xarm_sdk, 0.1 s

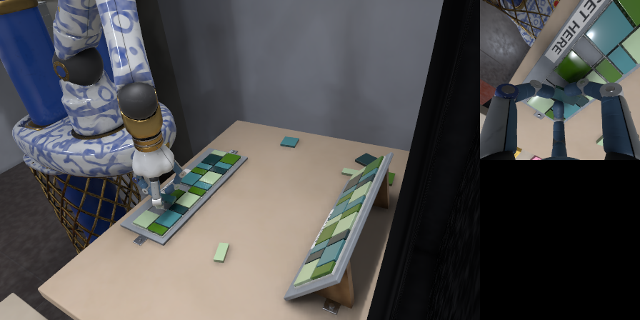R 329 -81 36, -8 0 -100, 98 18 -8, 20, tips 0 -18 131, 17 6 132, -17 7 132. Base. Camera 854 -465 523, -50 67 -55, 84 53 -12
arm.set_servo_cartesian([329.1, -80.6, 36.4, -175.3, -1.0, 100.3])
arm.set_gripper_position(121)
arm.move_thumb(0.0, -17.9, 130.8)
arm.move_index(16.6, 6.4, 132.4)
arm.move_middle(-17.1, 7.2, 132.2)
base.move(0.0, 0.0, 0.0)

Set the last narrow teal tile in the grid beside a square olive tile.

arm.set_servo_cartesian([316.5, -79.4, 32.8, -174.6, -0.6, 92.7])
arm.set_gripper_position(33)
arm.move_thumb(0.0, -17.7, 130.7)
arm.move_index(9.5, 5.4, 129.1)
arm.move_middle(-9.9, 5.9, 128.7)
base.move(0.2, 0.0, 0.0)
